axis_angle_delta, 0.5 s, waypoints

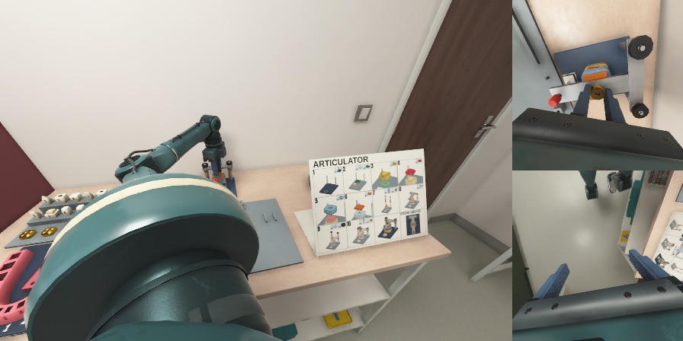R 389 -148 372, 0 0 -100, 0 100 0, 110. L 244 705 112, 0 -1 -100, 70 71 0, 25. Base. Head 60 32. Camera 74 77 513, 42 73 -53, 86 -50 0

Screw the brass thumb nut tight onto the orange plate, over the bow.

right position: 0.0 0.1 0.0
left position: 0.0 0.1 -0.3; rotation: 0.00 0.00 -1.00 61.0; gripper: 1.5
base: 0.0 0.0 0.0
head: -0.1 0.0
